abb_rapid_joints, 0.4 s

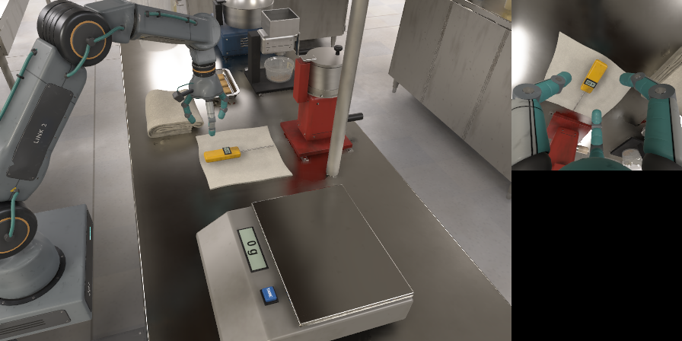R joints -32 36 77 -22 79 -80, 539 295 148, 0 0 -100, 1 100 0, 79, tips 0 -50 147, 40 23 146, -40 23 146. Torso joints 531. Camera 397 -660 788, 21 73 -65, 96 -28 0
MoveAbsJ [-31.6,36.2,77.3,-22.5,79.0,-80.4], vmax, fine, tool0;
g_MoveTo 79.2;
Set_thumb [0.0,-50.1,146.8];
Set_index [40.2,23.1,146.4];
Set_middle [-40.2,23.1,146.4];
Set_torso [531.1];

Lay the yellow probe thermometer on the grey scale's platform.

MoveAbsJ [-31.4,45.7,73.3,-19.9,71.6,-78.0], vmax, fine, tool0;
g_MoveTo 85.7;
Set_thumb [0.0,-51.1,146.8];
Set_index [44.8,25.5,146.6];
Set_middle [-44.8,25.5,146.6];
